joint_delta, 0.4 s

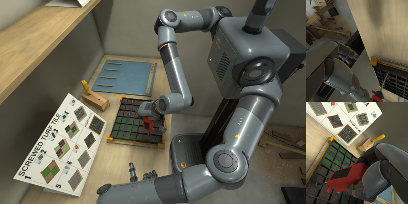R joints 104 5 -97 91 78 -95 124, 452 150 1103, -11 -23 -97, 93 -37 -2, 35, tips 17 21 123, 26 73 125, 6 73 124, -14 43 57. L joints 52 66 -68 55 135 -106 115, 486 367 1037, -3 -97 -24, 76 -18 63, 94, tips 17 8 123, 29 -101 125, 6 -103 125, -13 -40 67. Torso joints 826. Base. Camera 448 561 1726, -3 -63 -77, -100 5 0

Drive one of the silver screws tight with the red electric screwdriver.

R494495493494496505500485t507548477i498472491m500474489r500500500 L502495500492498497499501t500500500i500500500m500500500r500500500 B500500500
